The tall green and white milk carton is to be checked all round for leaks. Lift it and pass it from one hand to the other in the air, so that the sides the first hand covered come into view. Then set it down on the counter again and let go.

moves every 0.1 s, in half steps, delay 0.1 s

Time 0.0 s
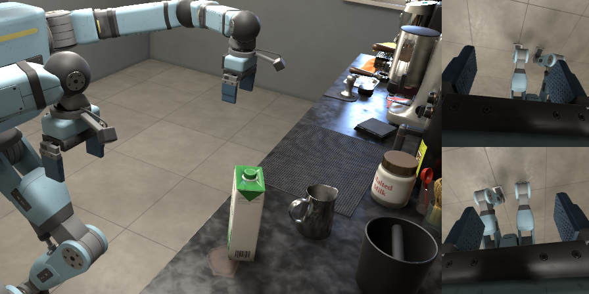C529 R439617429500600500452500412094e358585373 L520615524500600500452500412094e483584616

hold
R504500502499498496500 L500498494499502499500
R510498502499496490500 L502496485499506499500
R517496504501492483500 L503496473496512498500
R524496506501488477500 L502494463495516497500
R528496507500486473500 L503494458493520495500
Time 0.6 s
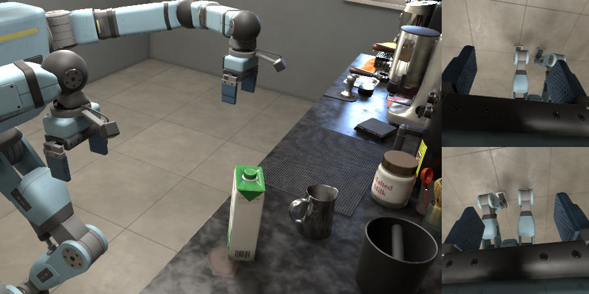C529 R442617430509600500456504410094e357586372 L520614520501600498446499416094e483584614

R531494508498484470500 L504494454490522495500
R534494508499484469500 L504494451490522495500
R533494511501484467500 L504494451493520495500
R532494509501484467500 L503494449493520495500
R532494509499484469500 L503494449490522495500e504496465
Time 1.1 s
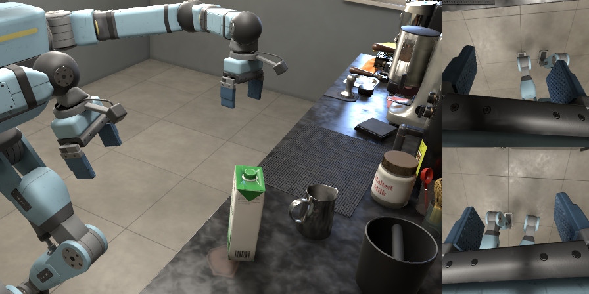C529 R451615432538593503473514405094e356589371 L521613507504599490430496428094e485584605

R532492509499484469500 L504496451490522495500
R531492510501484467500 L504496451492522494500
R531494510501484467500 L504498451492522494500
R531494510499486469500 L503498449490522495500
R531494510499486469500 L502500451492522497500
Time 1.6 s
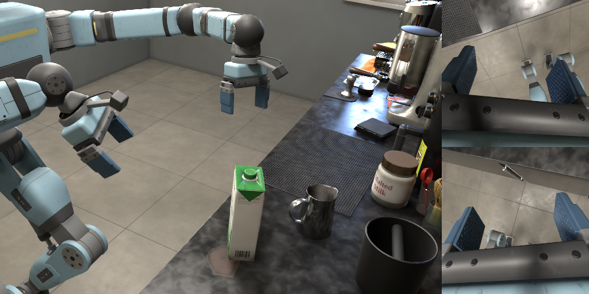C529 R460613435563577511494519402094e353594370 L523611493506598480416494446094e486585595

R532494512501484467500 L503502452492520494500
R531494510501484467500e496522498 L503502449492520494500
R529494509499484469500e495520497 L503502449490522495500
R529496512499484469500 L503504452490522495500e499504463
R529494514501484467500 L503506452493522495500e497500463
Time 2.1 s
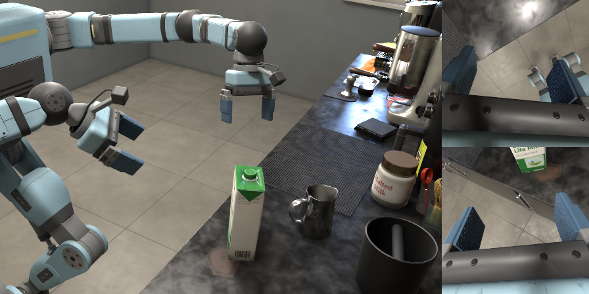C529 R468612438581555521514517402094e352601369 L523612479505596471407494465094e486587585

R528494513499484466500 L502506451493522495500
R526498511499484469500 L502510451490520495500
R529498512499484469500 L504508451490520495500
R528500513499484469500 L504508454492522494500
R523500511500486470500 L500510455493520495500
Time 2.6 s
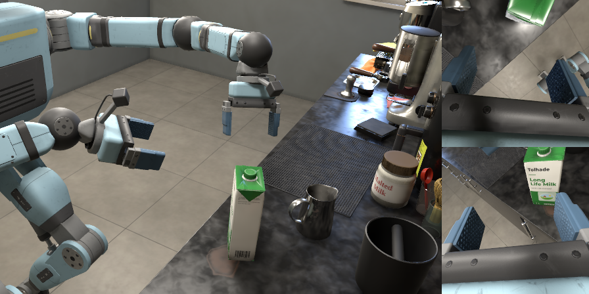C529 R477611442589529535534509406094e353609370 L524614465502593463401497486094e485589574

R521500511502488472500 L500510457493518495500
R516502509500490476500 L502508466493516495500
R512504508500492484500 L501508477495512497500
R507500505499494490500 L499506487
R501500501 L500502494
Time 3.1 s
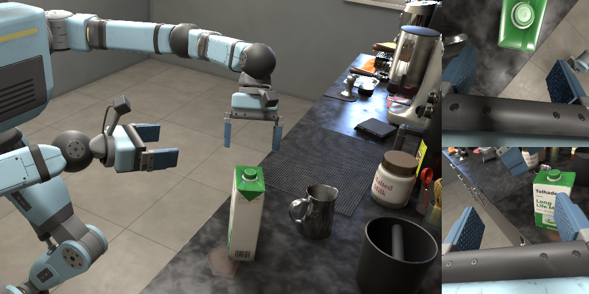C529 R481611444589510544544500410094e355617372 L524617456500591458400500501094e483592565

hold
hold
L500502497
L498514483
L496530466
L497546452e484516455
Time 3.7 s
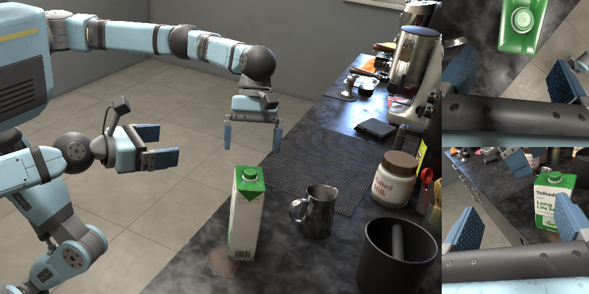C529 R481611445589509545545500411094e355617372 L524618454500591458400500500094e482593562

L499556448e480518448
L499556453e480522451
L499548463e483518459
L500532476e487514474
L498520486
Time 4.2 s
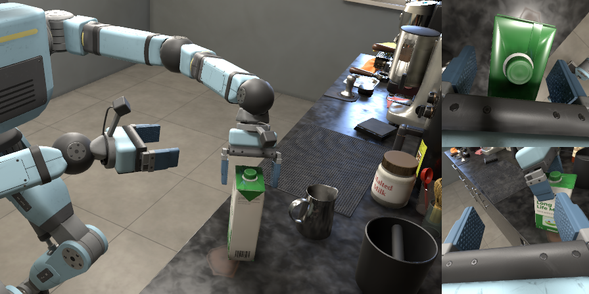C529 R481611444589509545545500411094e355617372 L524632441500591458400500500094e478598549

L500510494
L500502497
hold
hold
L500500500500500500461
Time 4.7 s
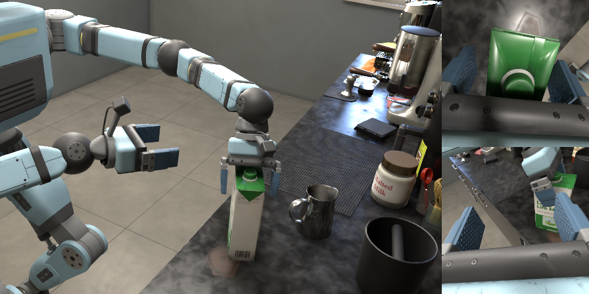C529 R481611444589509545545500411094e355617372 L524634439500591458400500500094e476600546

hold
hold
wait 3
L500500500500500500495
hold
hold
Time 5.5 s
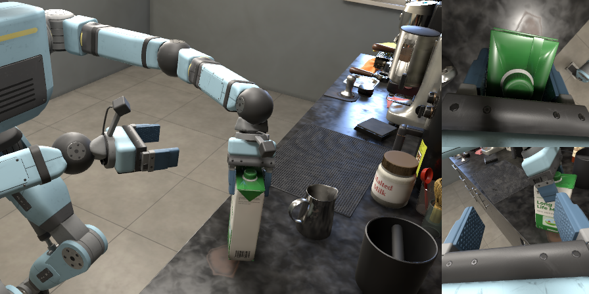C529 R481611444589509545545500411094e355617372 L524634439500591458400500501059e477600546

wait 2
R504500502 L500480500
R508500503 L500458500500502500500
R509500508 L499440501497510500500
R508498509 L494432505497520500500
R512498508 L494438508499528499500
R515500508 L497448508499534499500
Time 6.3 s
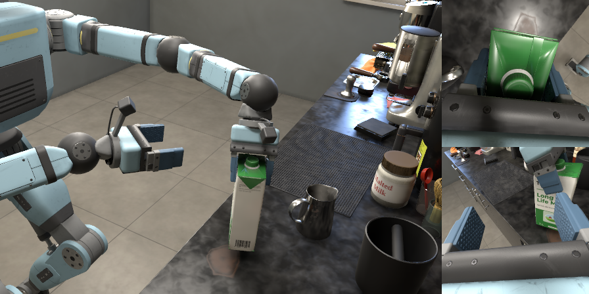C529 R484611446589509545545500411094e358618373 L524625439496591458400499509059e476596545

R514500509 L495454510500536500500
R514500509 L494452511500536500500
R514498509 L491450516499536499500
R514498509 L489454521499534499500
R514500509 L491460526500534500500
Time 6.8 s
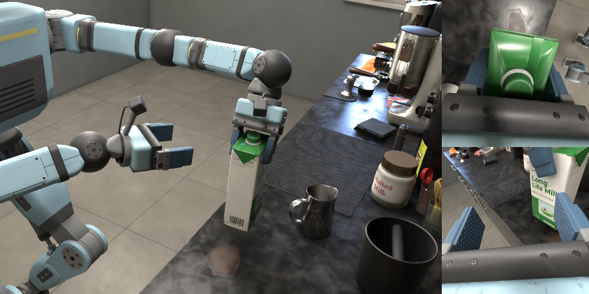C529 R488612448589509545545500411094e362618375 L522613442482591462409500542059e472590539

R515500508 L491464529500536500500
R515500508 L488470535499536499500e507486517
R514498509 L488474540499534499500e515490529
R515498511 L489480545500534500500e514498528
R514498509 L487484543500536500500e512498529
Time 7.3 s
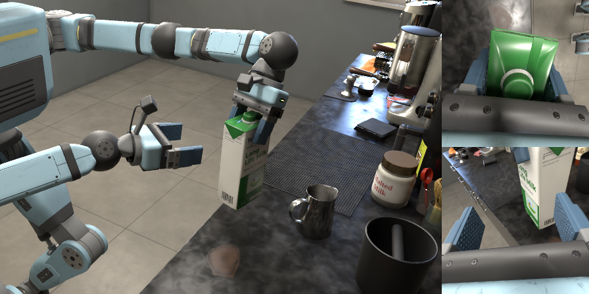C529 R493612450589509545545500411094e367618378 L520606451470591470429500570059e473586542

R512498508 L486488539500534500500e512494529
R511498506 L489490536500528500500
R508498506 L491492529500522500500
R504498504 L494494521500516500500
R501498501 L496492511
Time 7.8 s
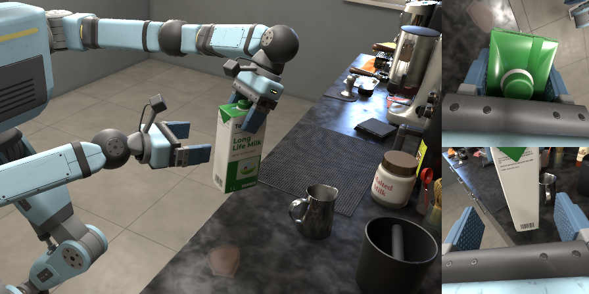C529 R497612452589509545545500411094e370618380 L517605461463591480452500588059e477586549

hold
hold
hold
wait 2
R496498501 L496492501
hold
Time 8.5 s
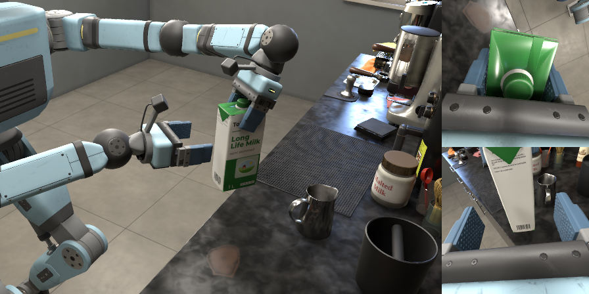C529 R497612452589509545545500411094e371618380 L516605462462591481455500589059e477587550

hold
L499490501
hold
R500498503
R514498509
R529500517
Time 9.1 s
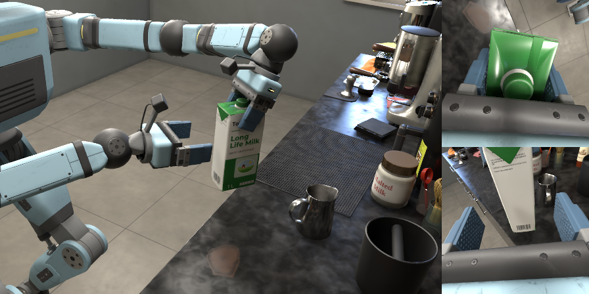C529 R498612453589509545545500411094e371618380 L516604462462591481455500589059e477587550

R542502524
R554504527
R556504530
R553504530
R547502525
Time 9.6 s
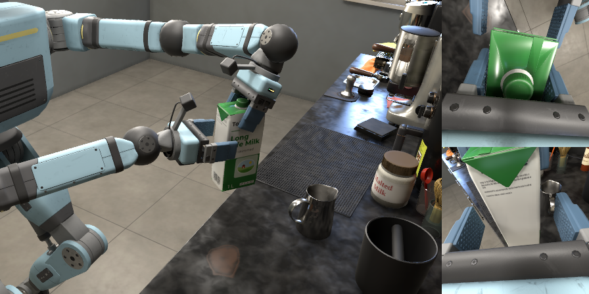C529 R511613460589509545545500411094e382616388 L516604462462591481455500589059e477587550

R539504519
R525502513
R514500509
R505498506
hold
